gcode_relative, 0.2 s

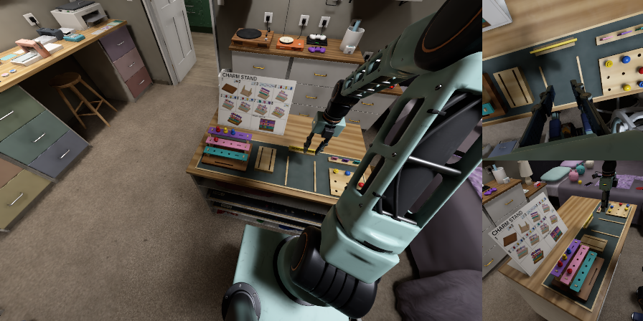R 496 -55 162, 0 1 -100, 0 -100 -1, 40. Base. Camera -11 151 731, 54 13 -83, 23 -97 0

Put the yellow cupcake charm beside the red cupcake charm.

G91 G1 X-0.3 Y-47.6 Z-13.2
